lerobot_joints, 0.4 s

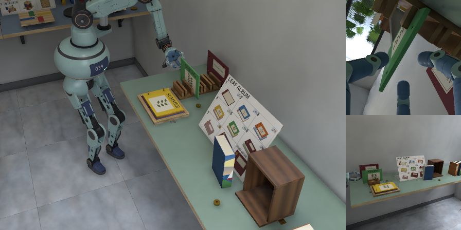R joints -47 61 103 -104 84 79, 499 230 93, 87 -47 -13, 48 88 1, 43, tips 0 -29 147, 25 15 147, -25 15 147. Torso joints 293. Base. Camera 1644 -1312 1198, -49 63 -61, 79 61 0
{"j1.pos": -47.2, "j2.pos": 61.4, "j3.pos": 103.3, "j4.pos": -103.7, "j5.pos": 84.5, "j6.pos": 79.0, "grip.pos": 30, "thumb_x.pos": 0.0, "thumb_y.pos": -29.3, "thumb_z.pos": 146.6, "index_x.pos": 25.3, "index_y.pos": 14.5, "index_z.pos": 146.9, "middle_x.pos": -25.4, "middle_y.pos": 14.7, "middle_z.pos": 146.5, "t1.pos": 293.4, "forward.pos": 0.0, "left.pos": 0.0, "turn_left.pos": 0.0}

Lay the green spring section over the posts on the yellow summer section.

{"j1.pos": -46.5, "j2.pos": 61.3, "j3.pos": 103.2, "j4.pos": -104.5, "j5.pos": 84.2, "j6.pos": 78.9, "grip.pos": 22, "thumb_x.pos": 0.0, "thumb_y.pos": -23.1, "thumb_z.pos": 146.6, "index_x.pos": 19.4, "index_y.pos": 11.0, "index_z.pos": 146.9, "middle_x.pos": -21.4, "middle_y.pos": 12.7, "middle_z.pos": 146.5, "t1.pos": 293.4, "forward.pos": -0.1, "left.pos": 0.1, "turn_left.pos": 0.0}
